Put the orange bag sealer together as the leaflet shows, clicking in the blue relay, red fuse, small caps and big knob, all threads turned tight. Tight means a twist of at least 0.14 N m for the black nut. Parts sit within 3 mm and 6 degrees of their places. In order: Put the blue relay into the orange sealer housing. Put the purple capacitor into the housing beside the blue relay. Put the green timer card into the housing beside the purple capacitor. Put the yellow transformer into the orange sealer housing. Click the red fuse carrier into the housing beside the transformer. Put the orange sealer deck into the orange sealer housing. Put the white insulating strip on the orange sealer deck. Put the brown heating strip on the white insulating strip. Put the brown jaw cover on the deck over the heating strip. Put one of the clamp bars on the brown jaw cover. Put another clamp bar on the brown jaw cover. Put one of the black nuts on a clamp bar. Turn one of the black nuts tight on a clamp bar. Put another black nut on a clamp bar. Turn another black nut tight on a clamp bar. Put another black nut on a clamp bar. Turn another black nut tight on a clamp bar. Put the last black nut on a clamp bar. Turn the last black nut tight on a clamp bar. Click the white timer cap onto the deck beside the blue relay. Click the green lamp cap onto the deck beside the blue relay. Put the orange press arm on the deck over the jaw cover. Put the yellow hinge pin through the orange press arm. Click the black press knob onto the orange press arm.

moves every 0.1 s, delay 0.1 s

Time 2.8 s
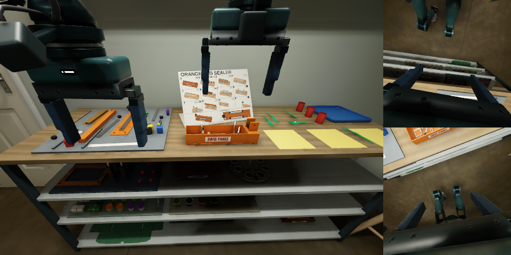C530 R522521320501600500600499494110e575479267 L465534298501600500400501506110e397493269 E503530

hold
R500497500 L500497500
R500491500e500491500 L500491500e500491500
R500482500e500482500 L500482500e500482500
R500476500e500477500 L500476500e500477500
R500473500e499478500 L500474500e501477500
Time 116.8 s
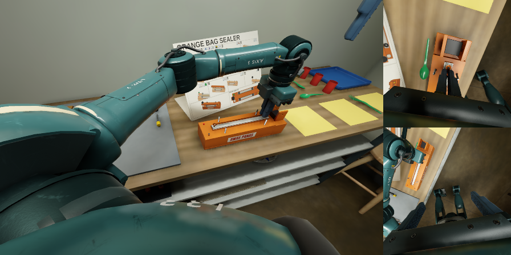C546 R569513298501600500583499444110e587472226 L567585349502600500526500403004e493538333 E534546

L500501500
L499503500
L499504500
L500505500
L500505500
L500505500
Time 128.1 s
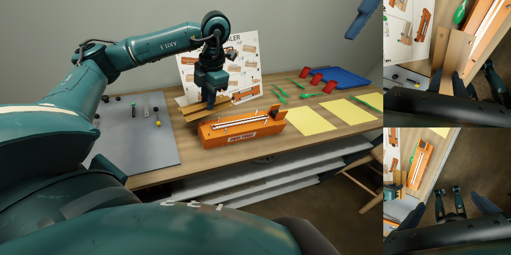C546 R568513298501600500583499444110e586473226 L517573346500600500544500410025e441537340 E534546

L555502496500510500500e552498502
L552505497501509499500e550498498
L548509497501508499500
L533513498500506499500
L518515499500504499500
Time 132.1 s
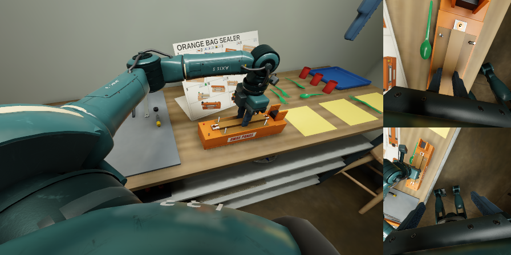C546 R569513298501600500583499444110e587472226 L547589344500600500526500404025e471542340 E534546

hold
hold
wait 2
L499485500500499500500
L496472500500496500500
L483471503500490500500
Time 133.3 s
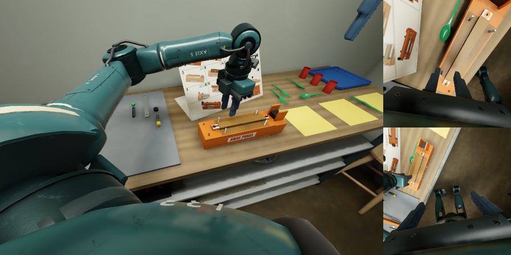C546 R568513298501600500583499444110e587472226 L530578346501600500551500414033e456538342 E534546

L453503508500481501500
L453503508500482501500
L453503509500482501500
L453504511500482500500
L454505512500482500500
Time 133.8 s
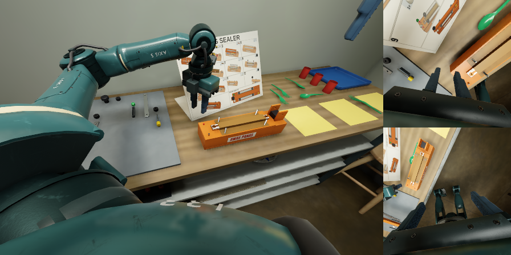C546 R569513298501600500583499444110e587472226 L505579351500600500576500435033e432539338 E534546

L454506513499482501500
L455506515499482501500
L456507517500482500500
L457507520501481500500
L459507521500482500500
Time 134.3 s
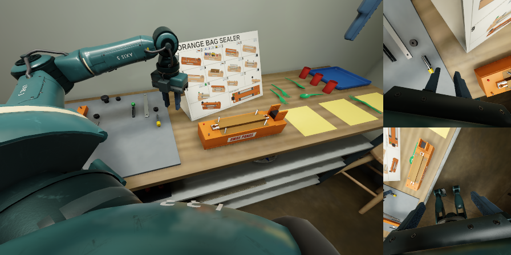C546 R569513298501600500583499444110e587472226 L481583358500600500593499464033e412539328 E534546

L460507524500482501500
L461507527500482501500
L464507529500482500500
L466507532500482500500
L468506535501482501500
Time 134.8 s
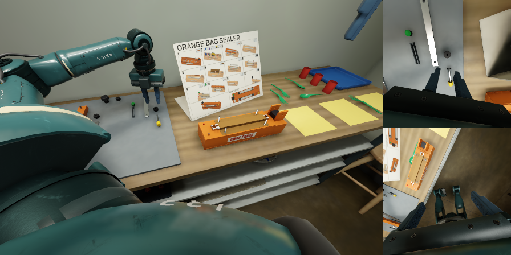C546 R569513298501600500583499444110e587472226 L460586371500600500600500497033e404538321 E534546

L472506536501483501500
L479505531500486500500
L486504523500490500500e508498508
L493502513501495500500
hold
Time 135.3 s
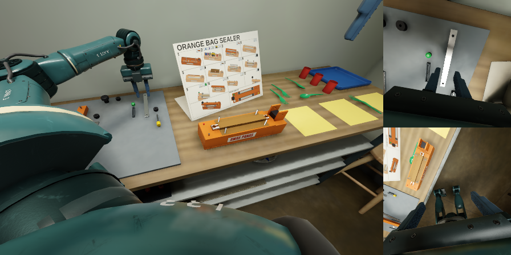C546 R568513298501600500583499444110e587472226 L447590387500600499597500524033e407539324 E534546

hold
hold
L501512499
L502523499
L502526499500499500500
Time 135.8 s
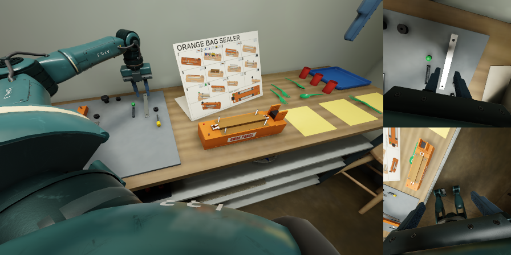C546 R568514298501600500583499444110e587472226 L446591388500600500597500525033e407539324 E534546

L502522499
L501518499
L500513500
L499508500
hold
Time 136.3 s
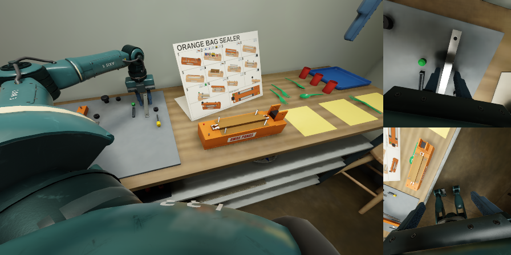C546 R569514298501600500583499444110e587472226 L447602388500600500596500526033e407541324 E534546

L500500500
L500499500500500500467
hold
hold
hold
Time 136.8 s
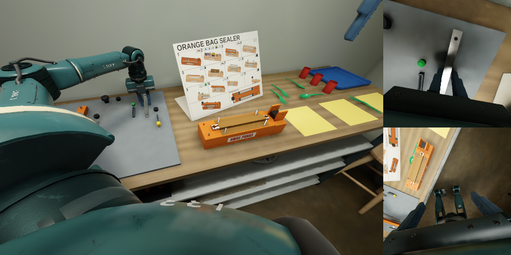C546 R569514298501600500583499444110e587472226 L447603388500600500596500526022e407541324 E534546

hold
hold
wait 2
L500484500
L500467500
L500453500
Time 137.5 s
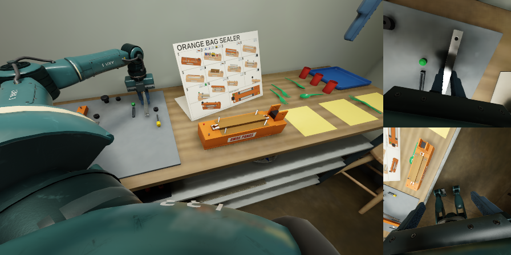C546 R568514298501600500583499444110e587472226 L447601388500600500596500526017e407541324 E534546

L501450497499501500500
L505458484499508500500
L510472469500514501500
L516485459500518501500
L521494455499519500500
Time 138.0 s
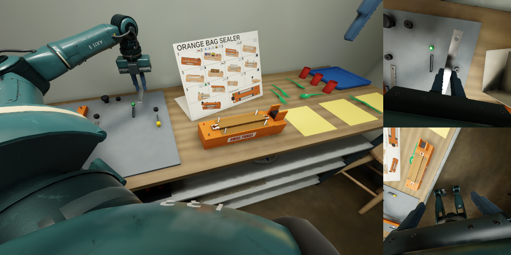C546 R569514298501600500583499444110e587472226 L450578379500600501599500513017e404537322 E534546

L525500456499519499500
L528502459499518499500
L533502463499519500500
L537502467499519500500
L539502471499519500500
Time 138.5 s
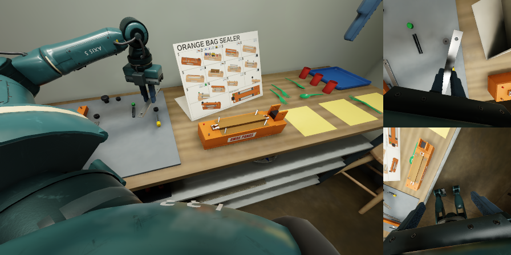C546 R568513298501600500583499444110e587472226 L464578358500600501598500478017e401537318 E534546

Re500500499 L541502475499518500500e520500518
L543502479499519500500
L545501483500519499500
L547501485500519499500
L548501489500518500500
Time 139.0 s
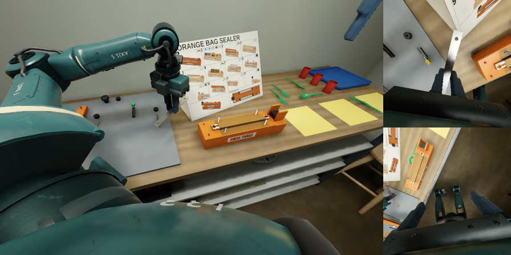C546 R568513298501600500583499444110e587472226 L487578347500600500584500446017e413537328 E534546

L549501493500518500500
L550502496500519499500
L551501499500519499500
L552501502500518500500e549499512
Re500500500 L552501505500518500500e550496509
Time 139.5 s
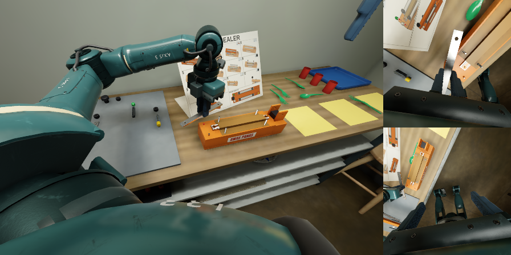C546 R568514298501600500583499444110e587473226 L513579344500600500562500421017e437539339 E534546

L551502507500519499500
L550501511500519499500
L547500513501517499500
L538501512501514499500
L527500510501510499500
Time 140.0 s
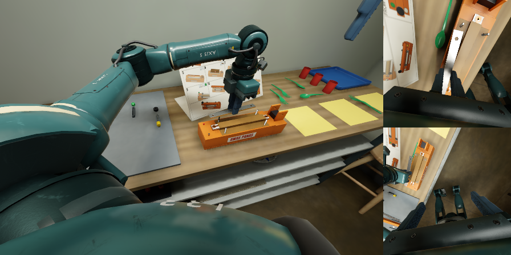C546 R568513298501600500583499444110e586472226 L537580348500600499535499407017e463538341 E534546

L514500506500506500500
L504500502500502500500
hold
hold
L500503500
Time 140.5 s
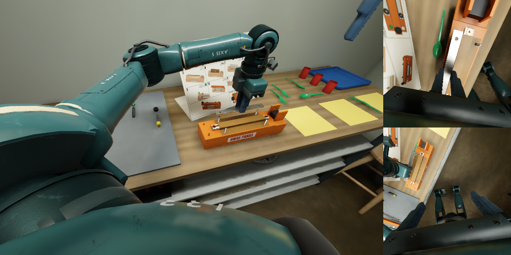C546 R568513298501600500583499444110e586472226 L544580351500600500526500403017e471537340 E534546

L500506500500500499500
L500506501
hold
L500500500
hold
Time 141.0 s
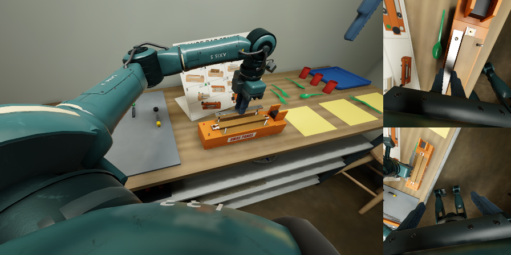C546 R569513298501600500583499444110e587472226 L544582351501600500526500403017e470538340 E534546

hold
L500501500
L500503500
L500505500
L500505500
L500505500
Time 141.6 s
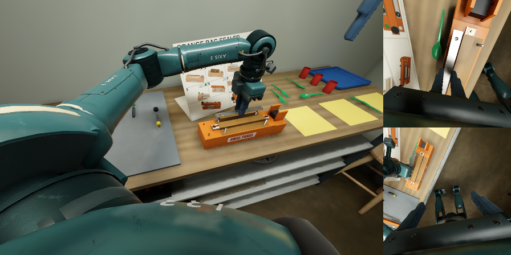C546 R569513298501600500583499444110e587472226 L544583351501600500526500403017e470539340 E534546

L500505500
L500505500
L500505500
L500505500
L500505500
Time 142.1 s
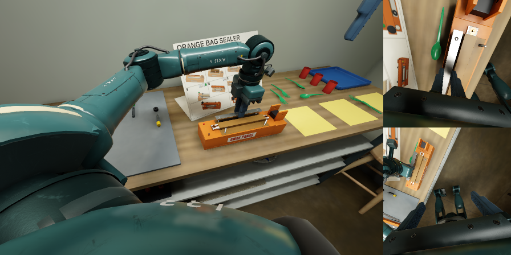C546 R569513298501600500583499444110e586472226 L545586351501600500526500403017e470540340 E534546

L500505500
L500505500
L500507500
L500500500
hold
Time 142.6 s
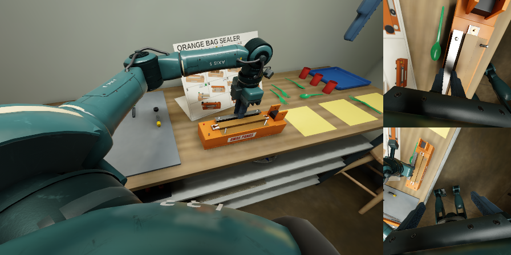C546 R568513298501600500583499444110e587472226 L545587351501600500526499403017e470541341 E534546

hold
hold
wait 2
L500500500500500500510
L500500500500500500508
hold
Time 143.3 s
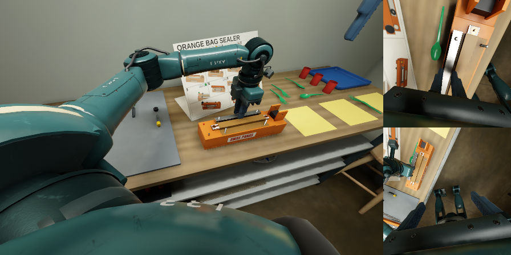C546 R569513298501600500583499444110e587472226 L545587351501600500526500403024e470541340 E534546

hold
hold
hold
L495486499500497500500
L486474499500494500500
L469475497500489500500
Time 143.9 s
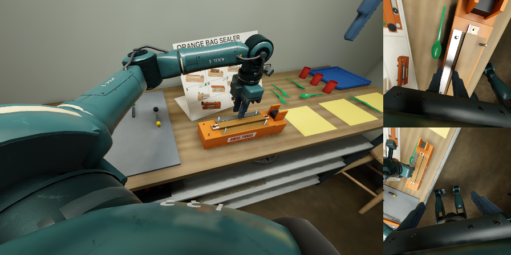C546 R568514298501600500583499444110e586472226 L543583350501600500529499404025e469540340 E534546

L453487495500486501507
L444496495500484500500
L443500494500483500500
L443502493500483501500
L442502494499483501500
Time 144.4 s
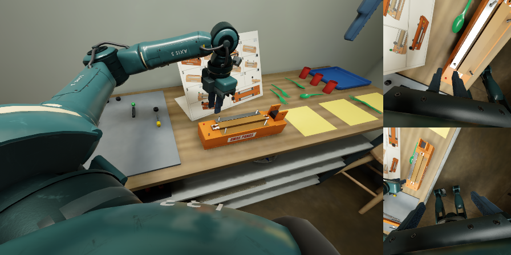C546 R568513298501600500583499444110e587472226 L518578348501600501553500415025e446538341 E534546

L442502494499483501500
L443502494499483500500
L443503494500483500500
L443504494500483501500
L443505494499483501500
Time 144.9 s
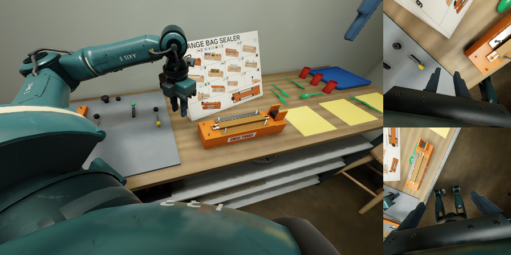C546 R569513298501600500583499444110e587472226 L487579345501600501576500436032e417538331 E534546

L444506494499484501500
L444507494500484500500
L444507493500483500500
L443507493499483501500
L443507494499484501500e470493449
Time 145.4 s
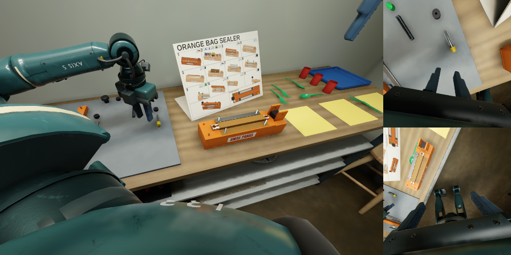C546 R569513298501600500583499444110e587472226 L458583341501600500592500462032e393535309 E534546

L444507495500484500500
L444507495500483500500
L444507494500483501500
L445507494500484501500
L446507494500484501500e494496462
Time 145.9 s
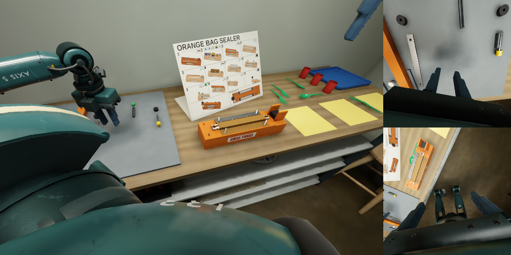C546 R569513298501600500583499444110e587472226 L428587338500600500600500491032e381531282 E534546

L448506495500485500500e496499466
L458505496500488500500e498499475
L470504497500491500500e499498483
L485502498500495501500e500498493
Le500499498
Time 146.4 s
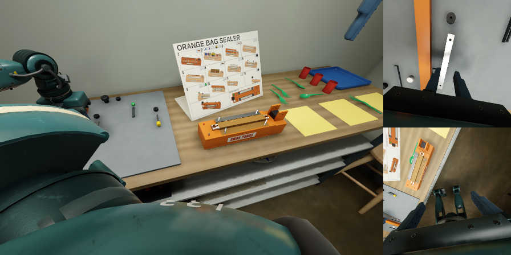C546 R568513298501600500583499444110e586472226 L406589336501600500599499514032e379529266 E534546

L500500500
hold
L500502500
L500512499
L500522497500500499500
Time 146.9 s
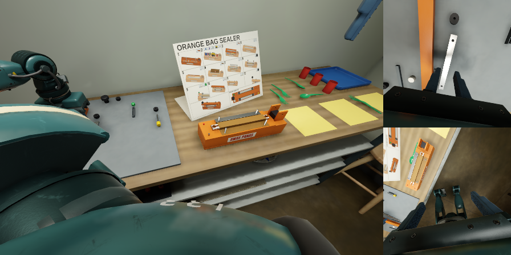C546 R569513298501600500583499444110e586472226 L406590336500600500599500514032e379529266 E534546

L499525497
L499522498
L500518499e500504503
L500513500e500504503
L500507500e500502501
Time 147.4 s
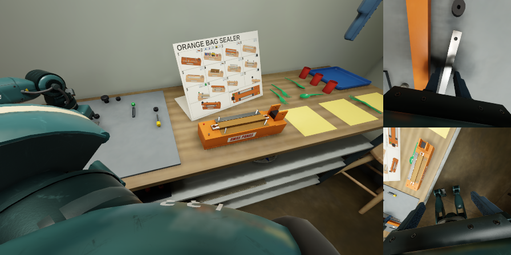C546 R568513298501600500583499444110e586472226 L405602335500600500599500514032e379529266 E534546

hold
hold
L500500500500500500468
hold
hold
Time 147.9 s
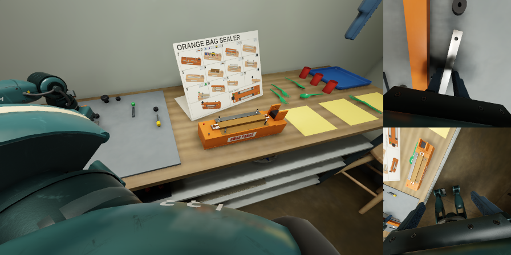C546 R568513298501600500583499444110e586472226 L405603335500600500599500514022e379530266 E534546

hold
hold
hold
L500484500
L500467501
L500453500e500498494
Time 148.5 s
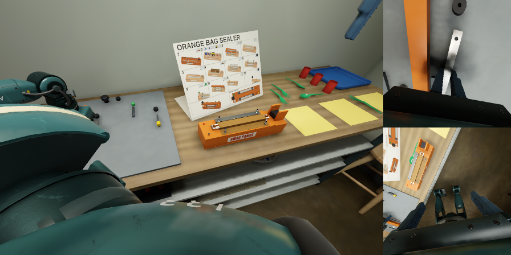C546 R568513298501600500583499444110e586472226 L405600335500600500599500514017e379529266 E534546

L503450500500501500500e500499497
L518458500500506500500e500500506
L535471500499512500500
L548485501499516500500
L553495501500516500500
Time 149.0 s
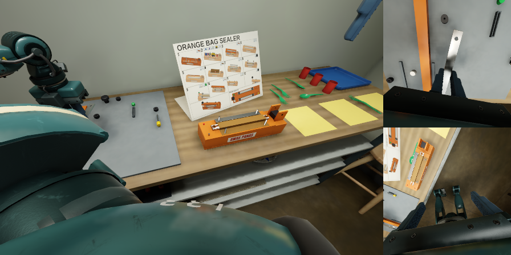C546 R569513298501600500583499444110e587472226 L413579335500600500600499505017e379529267 E534546

L555500501500516500500
L556501500500516500500
L555501500500516499500
L555501501500516499500
L555501501500516499500
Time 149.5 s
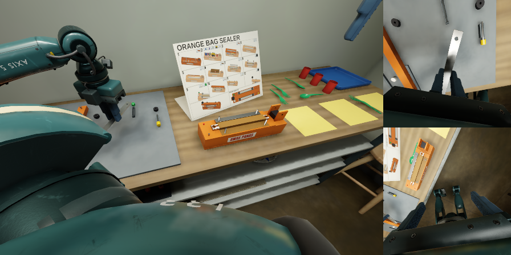C546 R568513298501600500583499444110e586472226 L441578335500600500597500476017e383530288 E534546

L556502501500515500500
L556501501500515500500
L555501501500516499500
L555501500500516499500e543511546
L555501501500516500500e549508543
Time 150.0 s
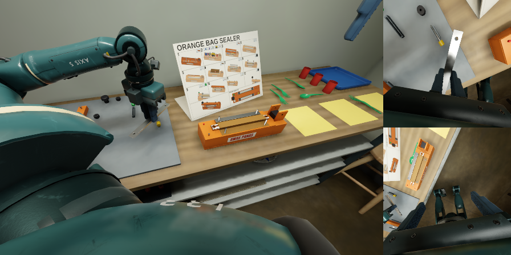C546 R568513298501600500583499444110e586472226 L471578336500600500586500449017e399537317 E534546

L556501501500516500500
L555501501500516499500
L555501501501516499500
L555501500501516499500
L555501500500515500500
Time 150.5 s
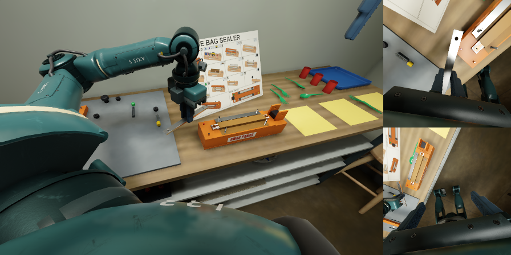C546 R568513298501600500583499444110e586472226 L497578336500600499570500428017e427541336 E534546

L556501501500516500500
L556501501500516499500e552492508
L555501501500516499500e549486504
L553500501501515499500
L550501501501514499500
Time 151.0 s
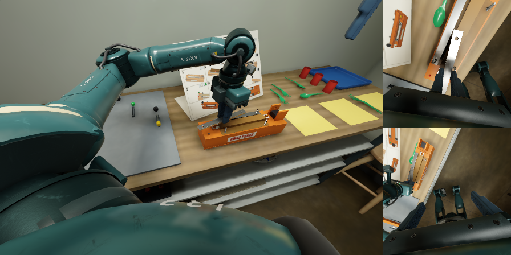C546 R568513298501600500583499444110e586472226 L530579336500600499543500410017e456539342 E534546

L541501501500512499500
L529500502500509499500
L515500501
hold
hold
